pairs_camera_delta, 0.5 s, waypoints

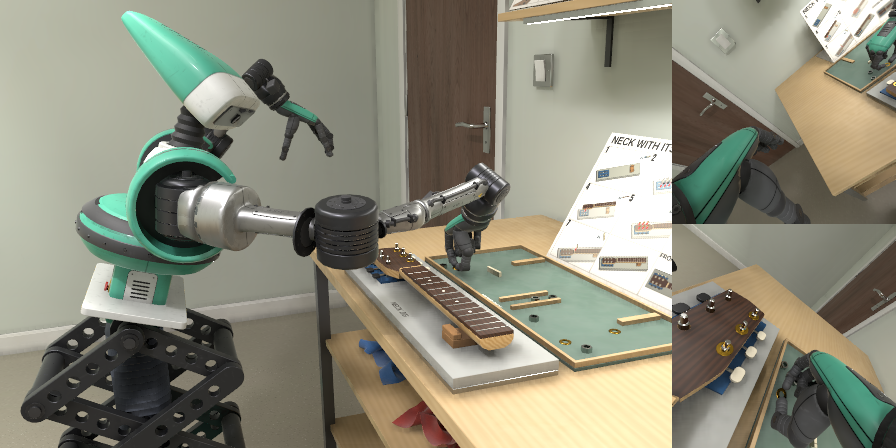R 248 93 1268, 5 97 25, -17 -24 96, 5, tips 18 32 107, 18 59 108, 7 44 67, -9 40 60, -21 40 54. L -73 -173 1542, 5 97 25, -96 11 -24, 96, tips 15 12 123, 21 -106 124, 4 -106 125, -13 -107 122, -28 -104 102. Base. Camera 432, -5 -97 -25

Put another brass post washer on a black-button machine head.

R: position x=-77 y=-55 z=-36 rotation rx=+1.0 ry=+25.8 rz=+6.3 grip=-5 thumb thumb_x=-1 thumb_y=+2 thumb_z=-2 index index_x=+1 index_y=-4 index_z=-2 middle middle_x=+0 middle_y=+0 middle_z=+1 ring ring_x=+0 ring_y=+1 ring_z=-1 little little_x=+0 little_y=+1 little_z=-1 | L: position x=+0 y=+0 z=+0 rotation rx=-0.2 ry=+0.1 rz=+0.1 | base forward=+0 left=+0 turn_left=+0.0
